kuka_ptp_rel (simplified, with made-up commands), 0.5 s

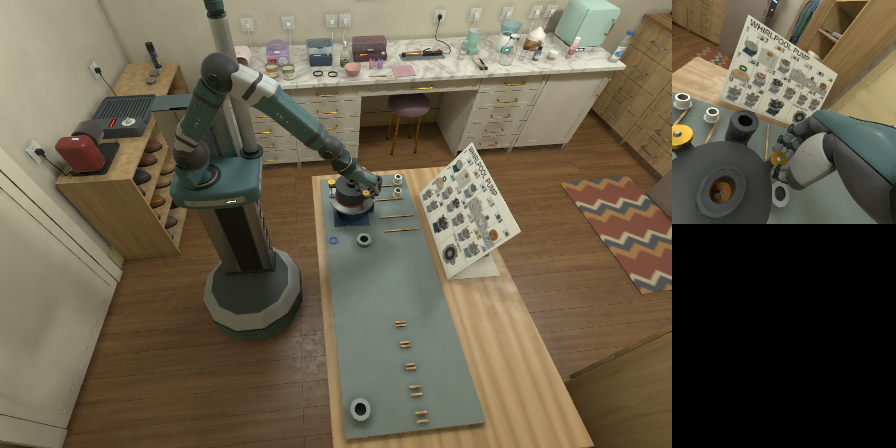R joints -76 26 106 9 14, 178 579 1074, -14 7 -99, 43 90 0, 15, tips 12 33 124, 25 63 125, 5 62 124. Torso joints 720. Base. Camera 985 396 1921, -62 6 -78, 10 99 0

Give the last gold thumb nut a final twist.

GRIP(29.8)
SET_thumb({thumb_x -10.3, thumb_y -44.3, thumb_z 17.5})
SET_index({index_x 3.7, index_y 25.9, index_z 7.3})
SET_middle({middle_x 0.7, middle_y 24.7, middle_z 7.7})
